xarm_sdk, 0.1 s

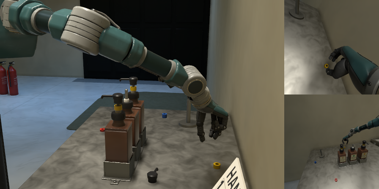R 581 -453 108, -2 0 -100, 97 26 -2, 33, tips 15 23 124, 24 71 125, 6 71 125, -10 40 66, -22 39 60. Base. Camera 47 -1263 506, 34 90 -27, 93 -36 0
arm.set_servo_cartesian([580.6, -453.4, 107.7, -179.0, -0.2, 105.1])
arm.set_gripper_position(291)
arm.move_thumb(14.9, 22.9, 124.2)
arm.move_index(23.7, 71.0, 125.1)
arm.move_middle(6.0, 70.5, 125.0)
arm.move_ring(-10.0, 40.1, 66.1)
arm.move_little(-21.5, 39.1, 59.6)
base.move(0.0, 0.0, 0.0)

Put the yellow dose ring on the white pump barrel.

arm.set_servo_cartesian([597.4, -466.1, 66.0, -179.3, 0.0, 98.1])
arm.set_gripper_position(297)
arm.move_thumb(15.2, 22.5, 123.8)
arm.move_index(23.7, 71.3, 125.1)
arm.move_middle(6.0, 70.8, 125.0)
arm.move_ring(-10.0, 40.1, 66.7)
arm.move_little(-21.0, 38.9, 60.3)
base.move(-0.1, 0.1, 0.0)
